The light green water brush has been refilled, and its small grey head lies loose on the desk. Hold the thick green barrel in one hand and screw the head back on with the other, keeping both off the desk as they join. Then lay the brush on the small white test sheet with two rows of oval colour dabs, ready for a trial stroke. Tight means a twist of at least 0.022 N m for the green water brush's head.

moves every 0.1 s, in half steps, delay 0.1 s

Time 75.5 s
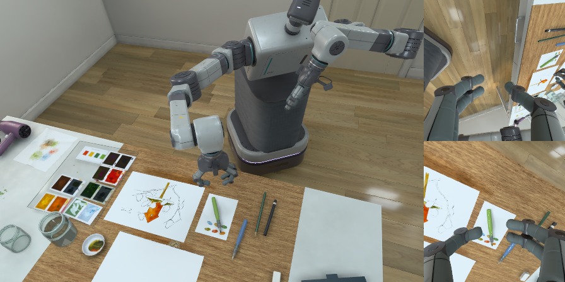C547 R489694381501600499599500517035t500473630i512526630m488526631e465661470 L557671446456589490456469416035t500527645i512475646m488475646e665647494

hold
hold
hold
hold
hold
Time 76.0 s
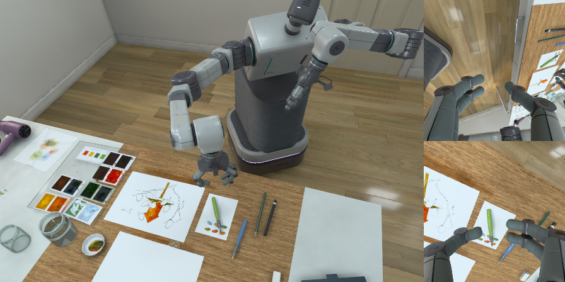C547 R489694381501600499599500517035t500473630i512526630m488526631e465661470 L557671446456589490456469416035t500527645i512475646m488475646e665647494

hold
hold
hold
hold
hold
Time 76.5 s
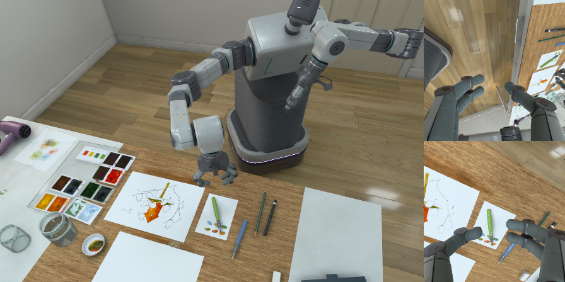C547 R489694381501600499599500517035t500473630i512526630m488526631e465661470 L557671446456589490456469416035t500527645i512475646m488475646e665647494

done
